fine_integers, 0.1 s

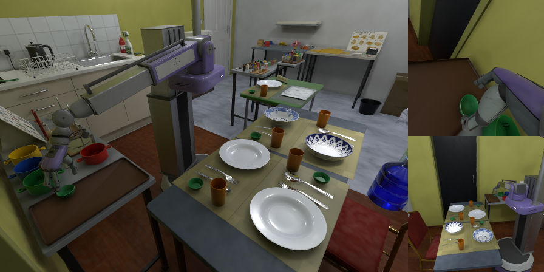R -87 -812 81, 1 0 -100, 29 -96 0, 75, tips 15 2 122, 24 92 122, 7 93 123, -9 31 79, -18 32 70. Base. Camera 647 -1054 609, -41 74 -53, 89 46 -3
-8683,-81212,8090,-31062,-4554,-115,7542,1507,229,12196,2360,9244,12224,676,9298,12308,-889,3137,7865,-1813,3226,7020,0,0,0

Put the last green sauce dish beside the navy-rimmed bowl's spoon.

-10389,-82340,8250,-31097,-4533,-47,7575,1518,209,12193,2355,9273,12258,672,9320,12307,-889,3122,7802,-1742,3245,7072,1,-14,-1
